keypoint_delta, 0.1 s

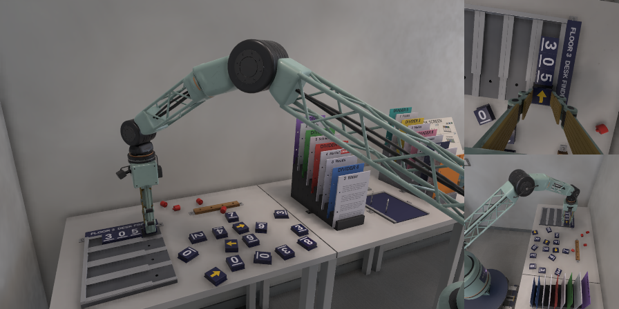R -298 582 982, 2 100 1, -38 0 92, 49. Base. Camera 639, 0 31 95, 100 0 0

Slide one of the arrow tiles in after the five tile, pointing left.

R501511501494500508500500491 B500500500
